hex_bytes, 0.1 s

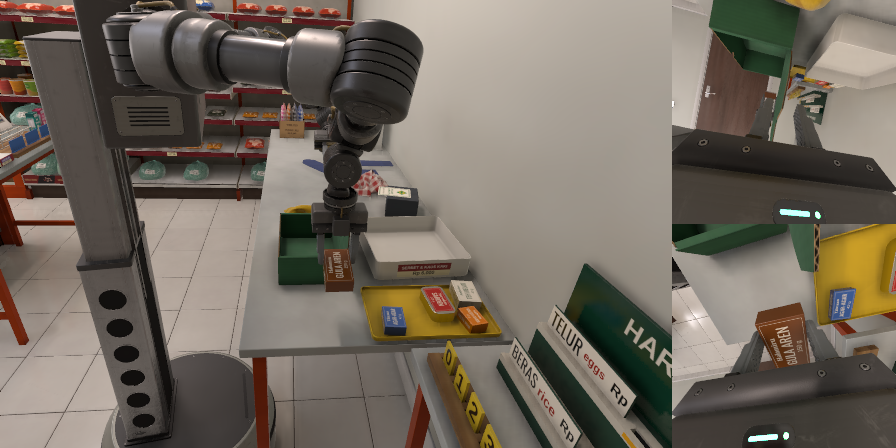R 27 467 731, 1 100 0, 99 -1 10, 57. L 14 419 1205, 9 49 -87, 100 0 10, 30. Base. Camera 635, 3 47 88, 100 -5 0

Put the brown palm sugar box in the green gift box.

92D7717BF7C37FC678825800800800800800800BAC800800800
